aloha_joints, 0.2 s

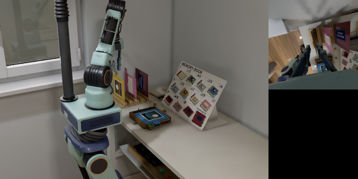R joints -36 33 28 90 -19 60 -22, 334 444 237, 3 1 -100, 100 2 3, 26. Torso joints 399. Base. Camera -582 -1499 954, 44 82 -37, 88 -48 -1
[-0.636, 0.584, 0.488, 1.567, -0.326, 1.050, -0.382, 0.19, 0.399, 0.000, 0.000, 0.000]

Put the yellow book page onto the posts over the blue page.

[-0.642, 0.610, 0.475, 1.587, -0.343, 1.004, -0.371, 0.19, 0.399, 0.000, 0.000, 0.000]
